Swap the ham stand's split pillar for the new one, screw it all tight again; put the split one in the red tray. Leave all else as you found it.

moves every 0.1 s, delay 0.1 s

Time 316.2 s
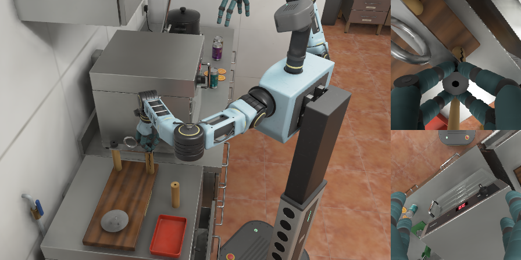C539 R539642603501600500433501426112t519434631i519566631m481566631r481434631e605625615 L457745529494600501562504578002t519509629i519491631m481492630r481507631e499682463

L501499500505425500500t500495498
L501499500505425500500
L501499500505425500500
L501499500505425500500
L501499500505426500500
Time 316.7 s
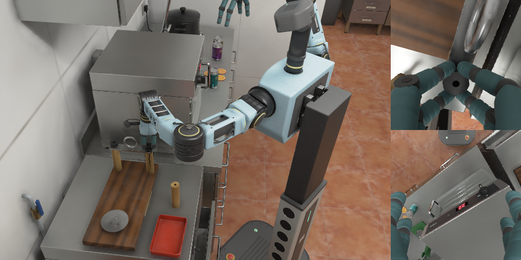C539 R539642603501600500433501426112t519434631i519566631m481566631r481434631e605625615 L457745529494600501464497593001t519509629i519492631m481492630r481507631e499682463

L501499500505426500500
L501499500505425500500
L501499500505425500500
L501499500505425500500
L501499500505425500500
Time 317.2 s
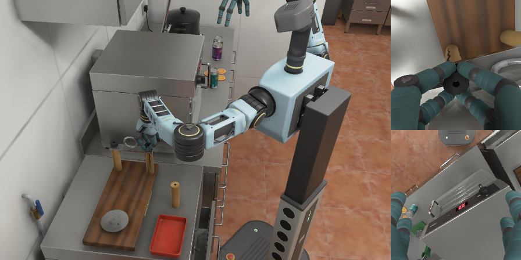C539 R539642603501600500433501426112t519434631i519566631m481566631r481434631e605625615 L457745529493600501402493517000t519509629i519492631m481492630r481507631e499682463

L501499500505425500500
L501499499506425500500
L501499499506426500500i500512495
L501499499505429500500
L501499500504449500500
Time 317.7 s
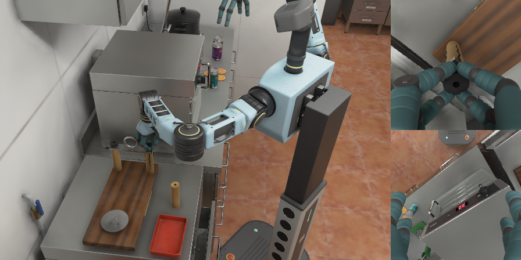C539 R539642603501600500433501426112t519434631i519566631m481566631r481434631e605625615 L457745529493600501436496424000t519508629i519493630m481492630r481507631e499681462

L501499500502471500500
hold
Lt499496499i501511495m501510495
L502499499500499501500t499499500i501507497m501506497r501489495
Lt499498500i501509497m501508497r501488495
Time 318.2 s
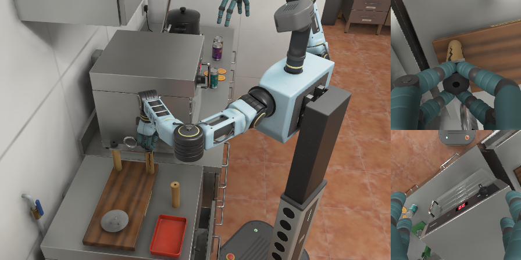C539 R539642603501600500433501426112t519434631i519566631m481566631r481434631e605625615 L457745529494600500466498406000t519508629i519493630m481492630r481507631e499682463

Lt499497499i501510496m501509496r501486493
Lt499496498i501511495m501511495r501485492
Lt500498499i500506497m500505497r500492496
L502498500t500501500i500500499m500500499r500501500
L502495500500501501500t500503500i500498500m500498500r500503500
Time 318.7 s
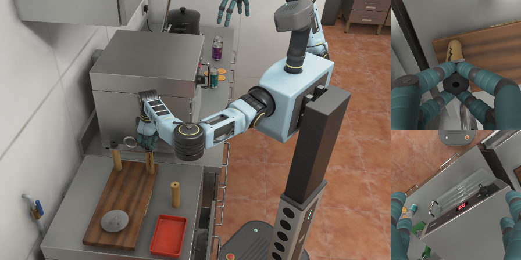C539 R539642603501600500433501426112t519434631i519566631m481566631r481434631e605625615 L457745529493600500466498406000t519508629i519492630m481491630r481507632e499681463

L502491500500503501500t500505501i500496500m500496500r500504500
L502488500500512501500t500509501i500492500m500492500r500511499
L502487500499524501500t499510501i500491500m500491500r500511498
L502490500497540500500t499507501i500492500
L502494500496555500500t500502501i500496501m500497501r500503500
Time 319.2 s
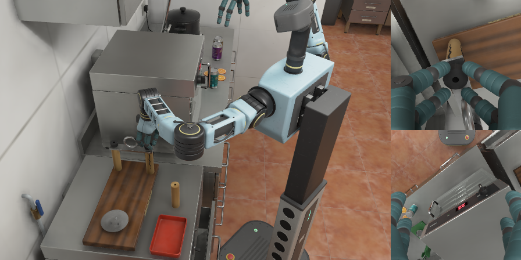C539 R539642602501600500433501426112t519434631i519566631m481566631r481434631e605625615 L457741529493600501452497412019t519518630i519483631m481483630r481518631e500680462

L501497500495566501500i500499500r500499500
L501498500495572501500i500501500
L502499499495575501500t500499500m500501500r500498500
L502499499495575501500
L502499500495575501500i500501500
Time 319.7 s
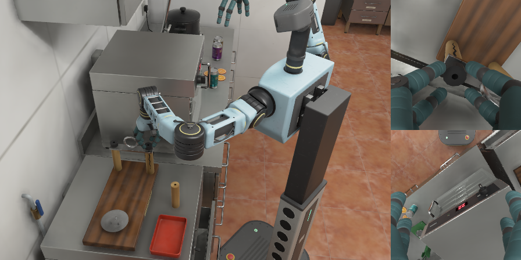C539 R539642603501600500433501426112t519434631i519566631m481566631r481434631e605625615 L457741529493600501401493486021t519518631i519481631m481481631r481519631e500680462

L502499500494575501500
L502499500494575501500
L501499500494575501500
L502499500495575501500
L502499500495575501500
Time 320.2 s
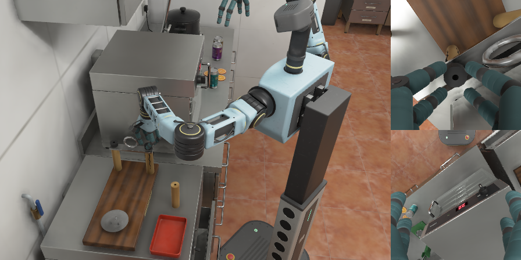C539 R539642603501600500433501426112t519434631i519566631m481566631r481434631e605625615 L457740529493600500438495579020t519518631i519482631m481481631r481518631e499681462

L502499500495575501500
L502499500495576501500
L502499500495576501500
L502499500495575501500
L501499500495575501500
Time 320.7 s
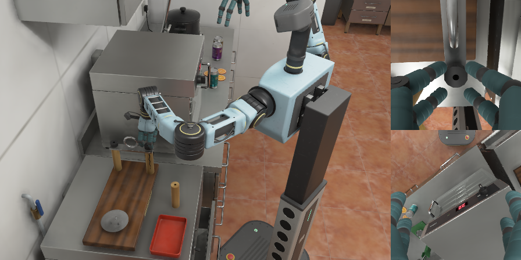C539 R539642603501600500433501426112t519434631i519566631m481566631r481434631e605625615 L457740529493600501547503588020t519518631i519482631m481482631r481518631e500680462

L501499500494575501500
L501499500494575501500
L502499500494575501500
L502499500495575500500
L502499499495575500500
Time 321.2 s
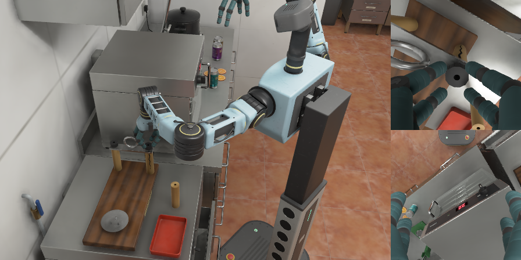C539 R539642603501600500433501426112t519434631i519566631m481566631r481434631e605625615 L457740529492600501599507514020t519518631i519482631m481482631r481518631e500681462

L502502499495571500500
L502505499495565501500
L502509500496553501500
L502511500497538501500
L502510500498523500500
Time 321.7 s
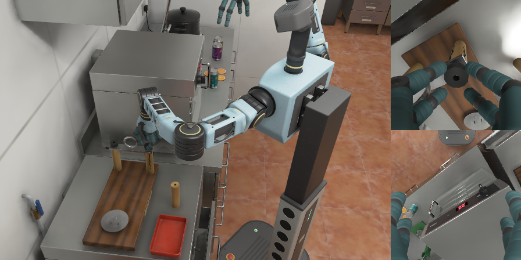C539 R539642603501600500433501426112t519434631i519566631m481566631r481434631e605625615 L457742529493600501572506431020t519518631i519482631m481482631r481518631e499681462

hold
hold
hold
hold
L502499500501499500500t500495500i500505500m500505500r500496500
L501499500501498500500
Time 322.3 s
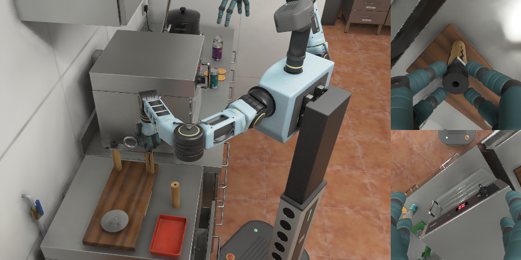C539 R539642603501600500433501426112t519434631i519566631m481566631r481434631e605625615 L457745529493600501562505422019t519517631i519482631m481482631r481518631e499682462

L501499500501496500500t500495500m500505500r500496500
L501499500501493500500t500495500i500505500m500505500r500496500
L502499500501483500500t500495500i500505500m500505500r500496500
L502499500502471500500t499500500i500505500m500505500r500496500
L502499500503454500500t500501500i500499500m500502500r500501500
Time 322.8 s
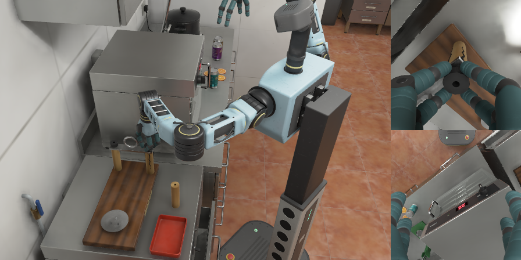C539 R539642603501600500433501426112t519434631i519566631m481566631r481434631e605625615 L457745529493600501570506429008t519512632i519488631m481488631r481513631e499681462

L502499500504440500500t500496498i500505498m500505498r500496498
L502499500505431499500t500491497i500509496m500509496r500492497
L502499500505427499500t500489496i500513494m500513494r500488495
L502499500505426499500
L502499500505426500500
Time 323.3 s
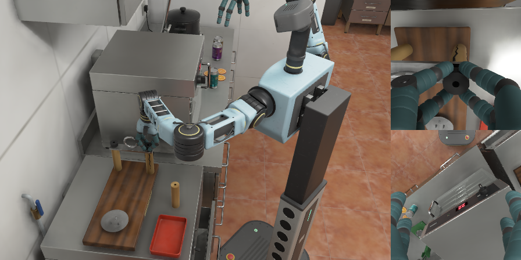C539 R539642603501600500433501426112t519434631i519566631m481566631r481434631e605625615 L457745529493600501598506517004t519510631i519490631m481490631r481511630e499682462

L502499500505425500500
L502499500506425500500
L502499500506425500500
L501499500506426500500
L501499500505426499500
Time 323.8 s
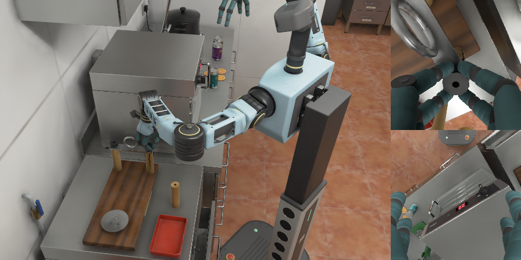C539 R539642603501600500433501426112t519434631i519566631m481566631r481434631e605625615 L457745529493600501545502589003t519510631i519490630m481490631r481511630e499681462

L501499500505425499500
L501499500505425499500
L501499500505425499500
L501499500505425500500
L501499500505425500500
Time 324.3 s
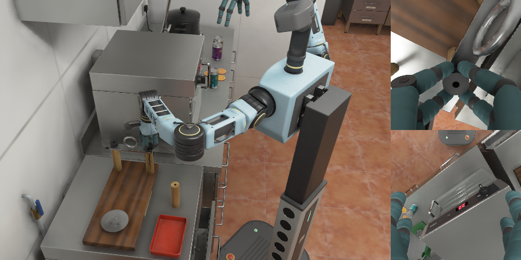C539 R539642603501600500433501426112t519434631i519566631m481566631r481434631e605625615 L457744529493600501446496584003t519509631i519490630m481490631r481511630e499681462

L501499500505426500500
L501499500506426500500
L501499500506426499500
L501499500505425499500
L501499500505425499500
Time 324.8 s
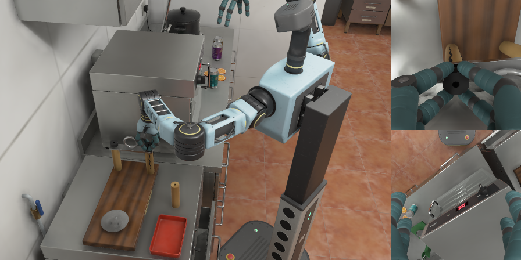C539 R539642603501600500433501426112t519434631i519566631m481566631r481434631e605625615 L457744529493600501400493497003t519509631i519490630m481490631r481511630e500681462

L501499500505425499500
L501499500505425500500
L501499500505429500500
L501498500504448500500t499493497m500513494
L501496500
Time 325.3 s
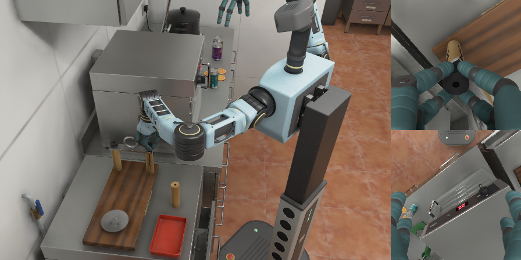C539 R539642603501600500433501426112t519434631i519566631m481566631r481434631e605625615 L457744529493600501451497413003t519509631i519490630m481490631r481511630e499681462

hold
L501497499500497500500t499495498i500509496m500511495r500491497
Li500508497m500509496r500493497
Li500509496m500511495r500491496
Lt499493497i500511495m500512494r500489495
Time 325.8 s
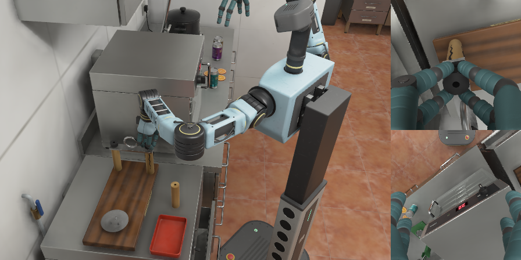C539 R539642603501600500433501426112t519434631i519566631m481566631r481434631e605625615 L457744529493600501466499406003t519510631i519490630m481490631r481511631e500681462

Lm501513494
L501494500500500500500
L501486500
L501475498500502500500
L501467495499505500500
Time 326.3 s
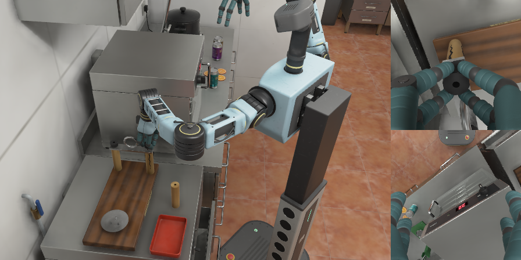C539 R539642603501600500433501426112t519434631i519566631m481566631r481434631e605625615 L457741529493600501466499406003t519509631i519490630m481490630r481511630e500680462

L500466485499517499500t499496498i501507497m501508496r501493497
L498471470497534499500i501507497r501493497
L494481455497551499500i501507497m501509496r501493497
L490491444496562499500t499494498i501508497m501510496r501491497
L483500440497567499500t499493498i501509496m501511495r501490496
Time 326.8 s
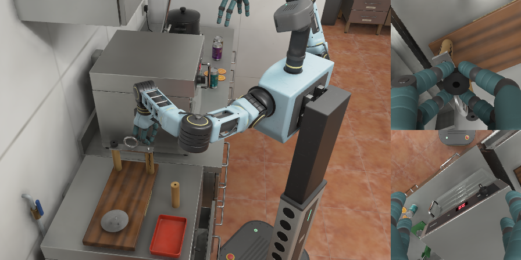C539 R539642603501600500433501426112t519434631i519566631m481566631r481434631e605625615 L455731519494600501433497426004t519510631i519490630m481490630r481511630e508667459

L474507439496568500500t499492497i501510495m501513494r501489495
L468512440497569500500m501513494r501489495
L465517441496569500500t499493497i501511496m501513494r501489495
L467527448496567500500i501510496m501512494r501489495
L474541458497563500500
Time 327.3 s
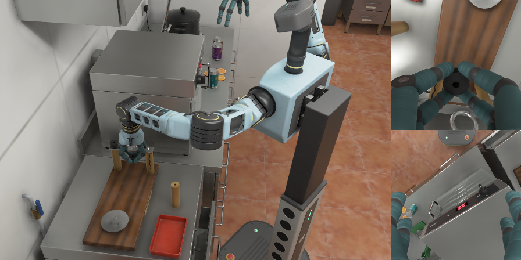C539 R539642603501600500433501426112t519434631i519566631m481566631r481434631e605625615 L444735495497600502401497511003t519510631i519490630m481490630r481511630e511667456

L482555471497554500500
L491565483498545500500
L497569493498537500500
L501571498498533500500
L502565501499528500500
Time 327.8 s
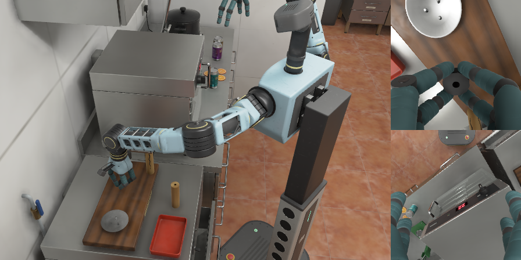C539 R539642603501600500433501426112t519434631i519566631m481566631r481434631e605625615 L438757485499600501430498571003t519510631i519490630m481490630r481511630e505677458

L502555501499523500500
L503541502500517500500
L503529501
L502517501
Lt499494498i501509497m501510496r501491497
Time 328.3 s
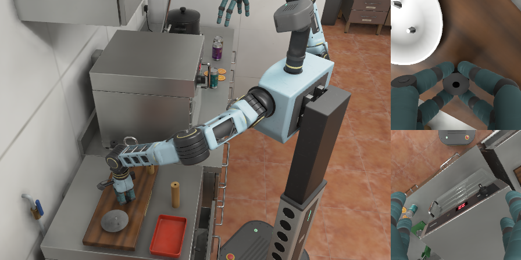C539 R539642603501600500433501426112t519434631i519566631m481566631r481434631e605625615 L438777485500600501451499587003t519510631i519490630m481490630r481511630e501685460

Lt499496498i501507497m501508496r501493497
L502500500i501507497m501508497r501493497
Li501507497m501509497r501493497
L502500500i501506498m501509497r501493497
Li500498500r500502500
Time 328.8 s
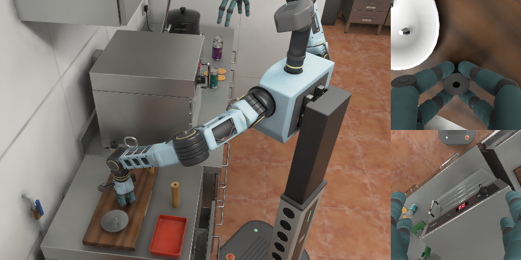C539 R539642603501600500433501426112t519434631i519566631m481566631r481434631e605625615 L438778485500600501452499588004t519510631i519490630m481490630r481511630e501685461

hold
Li500498500r500502500
Lt499496499i500498500m500507497r500502500
Li500498499m500503498r500502499
Lr500502499
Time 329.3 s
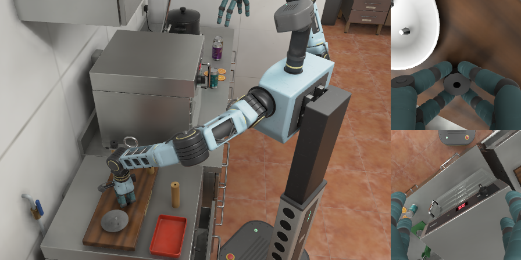C539 R539642603501600500433501426112t519434631i519566631m481566631r481434631e605625615 L438778485500600501452499588006t519510630i519487631m481492630r481515631e501685461

hold
hold
hold
hold
Lt499499499i500499500m500502499r500501500
Lt500501500i500501500m500501500r500499500
